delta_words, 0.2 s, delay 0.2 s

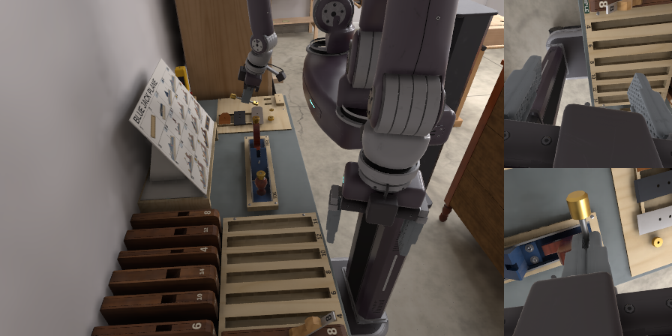R -45 505 1034, -29 93 24, 4 -24 97, 5. L 156 393 320, 0 100 1, -97 -1 25, 94. Base. Camera 716, -3 62 79, 100 5 0

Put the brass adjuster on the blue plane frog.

R right 16 down 3 near 21 cw 17 tipleft 1 close 5 L right 0 B500500500
